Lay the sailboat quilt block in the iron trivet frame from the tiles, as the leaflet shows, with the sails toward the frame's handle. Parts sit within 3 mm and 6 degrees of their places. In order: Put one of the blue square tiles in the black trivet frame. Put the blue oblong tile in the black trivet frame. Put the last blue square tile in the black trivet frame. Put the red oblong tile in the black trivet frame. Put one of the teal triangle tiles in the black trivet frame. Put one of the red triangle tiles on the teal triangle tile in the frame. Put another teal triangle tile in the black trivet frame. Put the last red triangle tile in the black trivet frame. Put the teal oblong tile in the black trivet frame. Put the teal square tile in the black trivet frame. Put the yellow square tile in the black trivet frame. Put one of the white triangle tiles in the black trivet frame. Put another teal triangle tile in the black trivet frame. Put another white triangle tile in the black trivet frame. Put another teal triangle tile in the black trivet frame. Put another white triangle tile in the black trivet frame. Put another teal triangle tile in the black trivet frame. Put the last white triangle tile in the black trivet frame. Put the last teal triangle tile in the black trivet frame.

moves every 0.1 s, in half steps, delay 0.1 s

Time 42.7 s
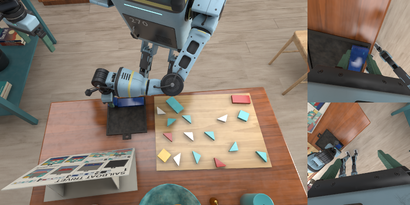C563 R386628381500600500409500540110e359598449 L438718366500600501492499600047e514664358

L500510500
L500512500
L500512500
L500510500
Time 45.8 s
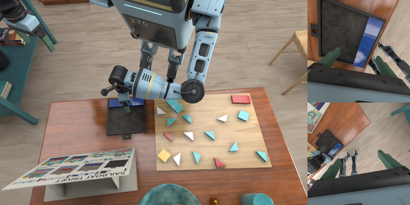C563 R387628381500600500409500540110e359598449 L462710362499600499483501599107e537665349

L609502480500476498500
L609502480500472500500
L609502482500470500500
L609502482502468498500
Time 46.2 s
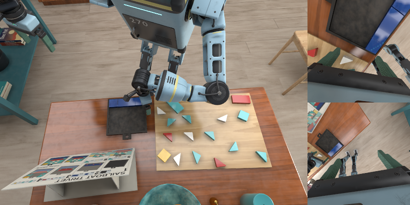C563 R386628381500600500409500540110e359598449 L486710358500600499465501594107e561665348

L609500480502466498500
L607500480500464500500
L607502482500464500500e609458535
L609502484500466500500e606448540
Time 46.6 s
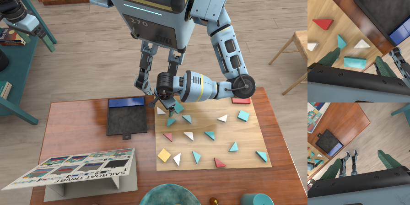C563 R386628381500600500409500540110e359598449 L510710353500600500442500582107e586660354

L610500486500466500500e601442548
L610500492500466498500e595434551
L609500494500464500500
L609500500500464500500
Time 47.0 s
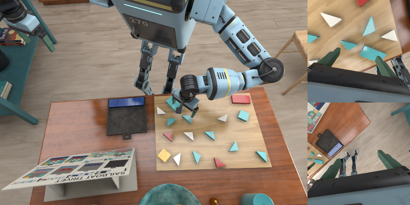C563 R387628381500600500409500540110e359598449 L534710351500600500423500563107e609647364

L610500505500466500500
L607500512500466500500
L607500518500466500500
L608500524500468500500
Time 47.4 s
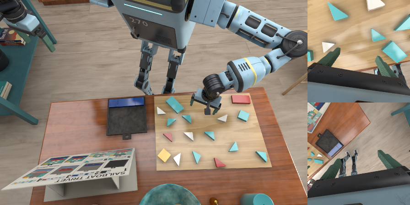C563 R387628381500600500409500540110e359598449 L558710352500600500408500540107e625627378

L605500530502470500500
L603500536502474500500e510414557
L602502540500476500500e504422557
L602502544500480500500e496428552
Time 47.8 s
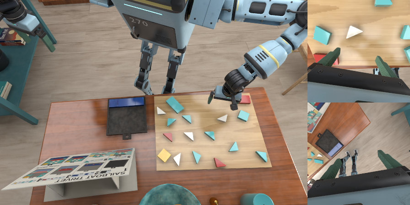C563 R386628381500600500409500540110e359598449 L582710358500600501402500518107e629605391

L597502545500482498500e493438543
L590504543500486498500e492452533
L580510537502490500500
L563520529502492500500
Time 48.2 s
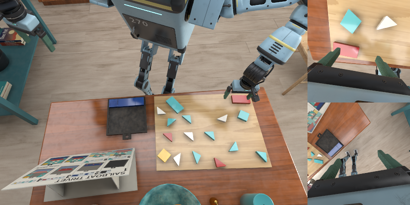C563 R386627381500600499409500540110e359598449 L603710368500600500400500504107e628591401

L544526519500494500500
L523526511
L506520503
L500512500
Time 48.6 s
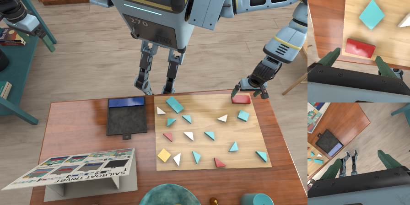C563 R387628381500600500409500540110e359598449 L613715372500600500400500499107e628591401

hold
hold
hold
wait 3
L495508491500504500500
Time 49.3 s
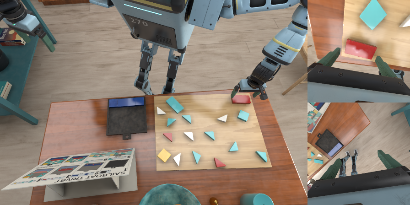C563 R386628381500600500409500540110e359598449 L613717372500600500400500499107e628592400

L494518485500508500500
L495524489500508500500
L500524498
L500516502
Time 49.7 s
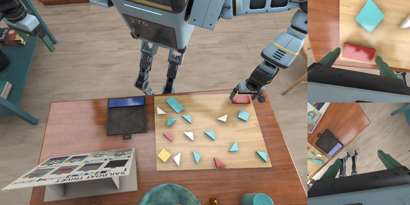C563 R386628381500600500409500540110e359598449 L612720370500600500400500504107e629596398

L500508500
hold
hold
hold
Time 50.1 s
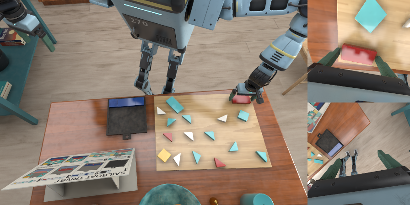C563 R386628381500600500409500540110e359598449 L612723371500600500400500504107e629598397

L500500500500500500484
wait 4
L500500500500500500494
hold
hold
L498484500
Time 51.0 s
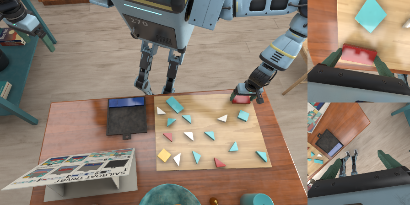C563 R386628381500600500409500540110e359598449 L612723371500600500400500504095e629598397

L492464497
L473450489
L450446482500498500500
L427458473e503502506
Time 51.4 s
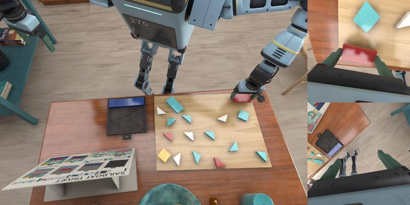C563 R387628381500600500409500540110e359598449 L610716369500600500400500504095e628593399

L409476465e509532489
L402490463498500500500
L401498465498498500500
L399500466
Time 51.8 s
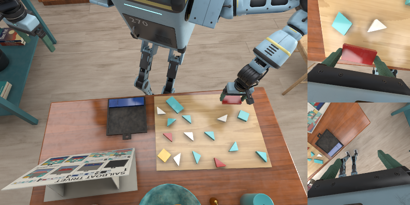C563 R387628381500600500409500540110e359598449 L591710363500600500400500503095e629598397

L399500470
L398498474500498502500
L398500478500496502500
L397500482
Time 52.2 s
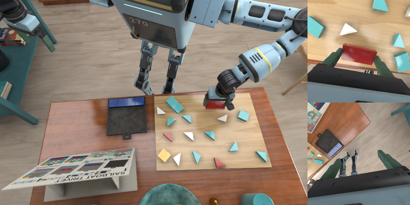C563 R387628381500600500409500540110e359598449 L569710356500600500400500502095e628616385

L395498486500498500500
L394498490498496500500
L396500492e429590437
L394500496500498500500e419582438
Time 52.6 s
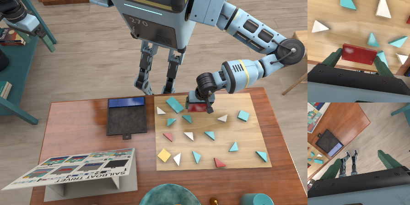C563 R387628381500600500409500540110e359598449 L546710353500600500400500499095e618638371

L393498500500498500500e410574443
L395498502500498500500
L395500502500496502500
L397500504
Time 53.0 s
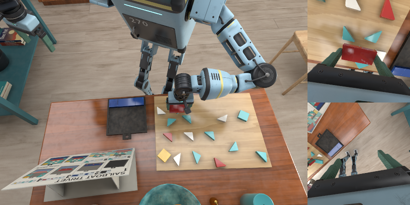C563 R387628381500600500409500540110e359598449 L522710352501600500400501498095e599655359

L397500504500498500500
L395498504498498500500
L395498506e392522478
L395498506500498502500e393512484
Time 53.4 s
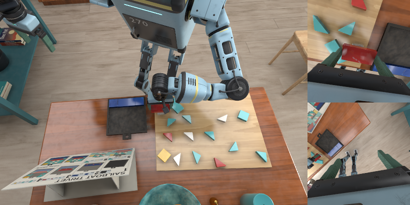C563 R387628381500600500409500540110e359598449 L499710353501600500400501495095e575665352

L395498504500496502500e394510492
L397500504e396506498
L401502505e401502503
L409506504e411500508
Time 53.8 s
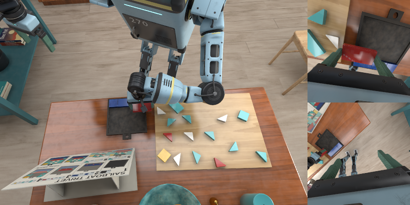C563 R386628381500600500409500540110e359598449 L476710354501600500400501493095e551667349

L421514503500498500500e424500511
L443524504e446502514
L464530502
L482528500
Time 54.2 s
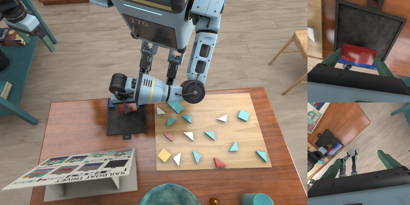C563 R386628381500600500409500540110e359598449 L458713355501600500400501492095e534667352

L496522500
hold
hold
hold
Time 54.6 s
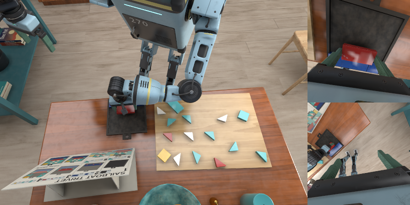C563 R387628381500600500409500540110e359598449 L456718355501600500400501492095e532669353

L500500500
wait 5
L500502500
L500504500500502502500
L500508502
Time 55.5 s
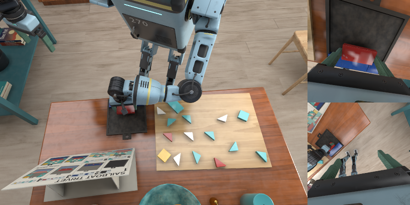C563 R386628381500600500409500540110e359598449 L456719355500600500400500492095e532669354

L500510500
L500512500
L500510500
L500510500
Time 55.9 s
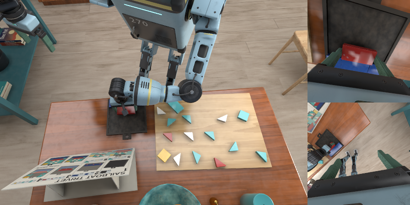C563 R386628381500600500409500540110e359598449 L456721355500600500400500493095e533670354

L500508500
L500508502
L500506504
hold
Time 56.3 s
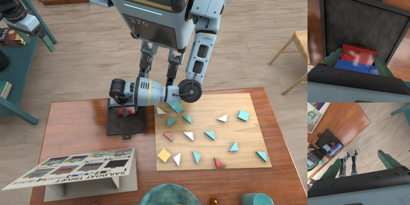C563 R386628381500600500409500540110e359598449 L456723355500600500400500493095e533671355

L500502500
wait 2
L500502500500500500510
L500502500500500500507
hold
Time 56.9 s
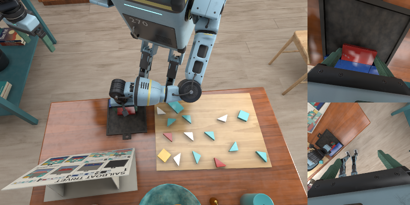C563 R386628381500600500409500540110e359598449 L456724355500600500400500493100e533671355

hold
hold
hold
hold
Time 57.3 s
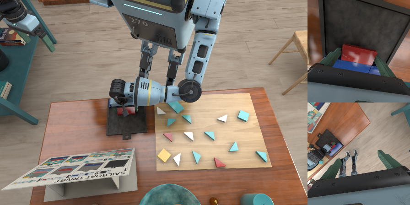C563 R386628381500600500409500540110e359598449 L456724355500600500400500493102e533671355

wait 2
L502480500
L510458499500498500500
L533446496500494500500
L559444493500490500500e553484476
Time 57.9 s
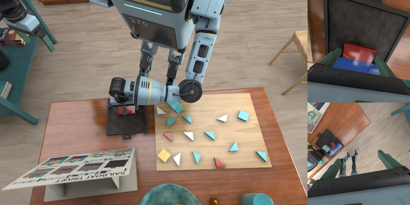C563 R386628381500600500409500540110e359598449 L457719355500600500400500493102e534670354

L584458487500484500500e579486477
L600478485500478500500e597480477
L608494486500474498500e606482486
L608500486500470498500e609488500
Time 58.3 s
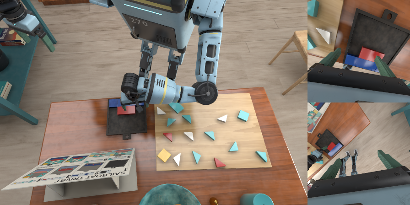C563 R386628381500600500409500540110e359598449 L474710353499600499402499481102e550666349

L608502488502468500500
L608502486502468500500
L610502486500466500500
L608500486500466498500
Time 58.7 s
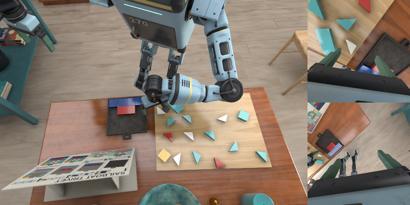C563 R386628381500600500409500540110e359598449 L498710350499600500409499458102e575664351

L608500488500468498500
L606502488500472500500e600450538
L598508487500476500500e590452541
L586512490502480500500e574462543
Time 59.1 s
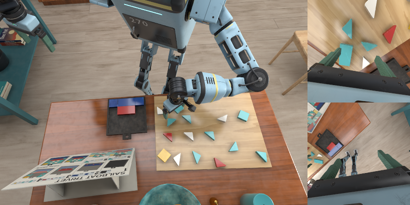C563 R386628381500600500409500540110e359598449 L522710347500600499422499437102e598656359

L565522491500484500500e550472534
L545528493500490500500
L523528497
L508522499
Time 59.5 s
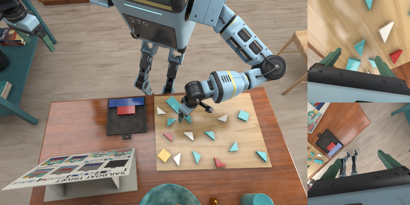C563 R387628381500600500409500540110e359598449 L537715346500600500430500428102e611649367

L500512502
hold
L500500500
hold
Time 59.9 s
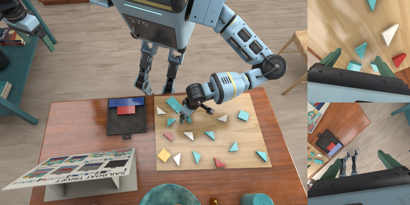C563 R386628381500600500409500540110e359598449 L538718346500600500430500428102e611650367

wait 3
L501508494500498498460
L503516490500496498460
L503518494500498500460
L500518498500500500460
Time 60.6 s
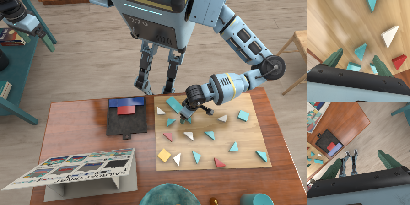C563 R386628381500600500409500540110e359598449 L539719344501600500432501427084e610651367

L498514500500500500473
L500508500
hold
hold
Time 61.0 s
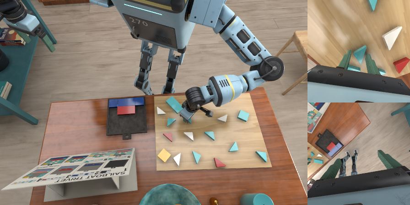C563 R386628381500600500409500540110e359598449 L539722344500600500432500427043e610652367

hold
L500500502500500500484
hold
L500500500
